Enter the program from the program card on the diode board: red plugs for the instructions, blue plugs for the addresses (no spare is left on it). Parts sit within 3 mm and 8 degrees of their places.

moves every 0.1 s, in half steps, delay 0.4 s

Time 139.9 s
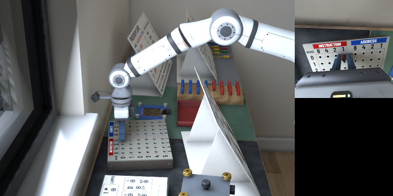C525 R480706606501600500496500600018e562602598

R523462541500502500500
R540474569500504500500
R552486589500504500500
R561496600500504500500
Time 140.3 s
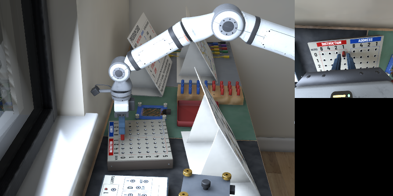C525 R481698606500600500496500600018e564596598

R562498604500504500500
R562498604500504500500
R560500604500504500500
R560500604502506500500
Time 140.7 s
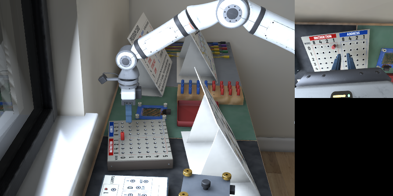C525 R488693618500600500497500600018e568589604

R560502604
R560500604500504498500
R560500604500504498500
R562500604500506500500
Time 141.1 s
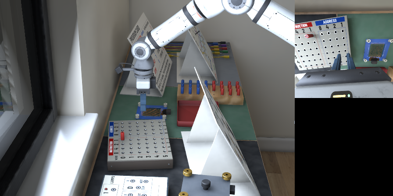C525 R500693639500600499500501600018e574582616

R563500602
R562500604500504500500
R560500604502504498500
R560502604502506498500
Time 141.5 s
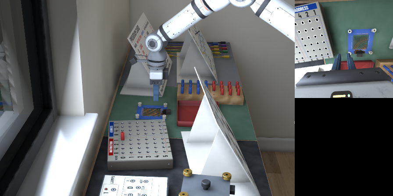C525 R514693663500600500504500600018e582579630

R561504602
R557510595500504500500
R549514584500504500500
R537520563
